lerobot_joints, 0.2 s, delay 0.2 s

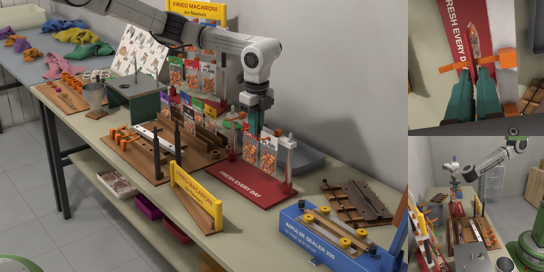R joints -20 60 87 83 -59 -89 17, 771 -228 200, 0 0 -100, 98 20 0, 10. Torso joints 592. Base. Camera 41 -1386 882, 39 80 -46, 90 -44 -2
{"j1.pos": -20.3, "j2.pos": 59.7, "j3.pos": 86.7, "j4.pos": 83.0, "j5.pos": -59.3, "j6.pos": -89.3, "j7.pos": 16.7, "grip.pos": 10, "t1.pos": 591.8, "forward.pos": 0.0, "left.pos": 0.0, "turn_left.pos": 0.0}

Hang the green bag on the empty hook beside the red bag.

{"j1.pos": -22.7, "j2.pos": 62.7, "j3.pos": 85.6, "j4.pos": 87.9, "j5.pos": -62.3, "j6.pos": -92.9, "j7.pos": 15.3, "grip.pos": 19, "t1.pos": 593.6, "forward.pos": 0.0, "left.pos": 0.0, "turn_left.pos": 0.0}
